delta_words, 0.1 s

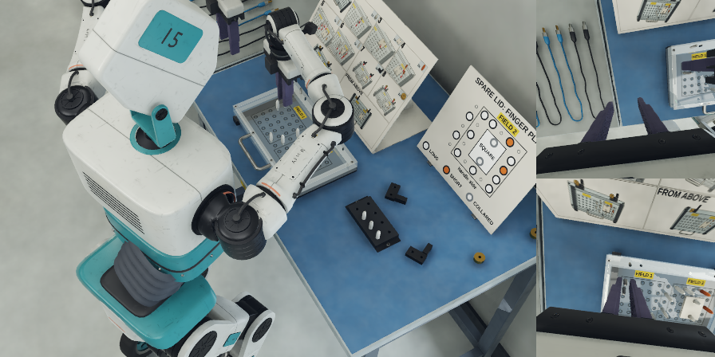R -6 1344 1207, 0 100 0, 46 0 -89, 18. L -151 1274 1347, 0 100 0, 46 0 -89, 56. Base. Camera 1402, -3 82 58, 100 4 0

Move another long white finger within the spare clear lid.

R right 0 tipaway 0 B500500500
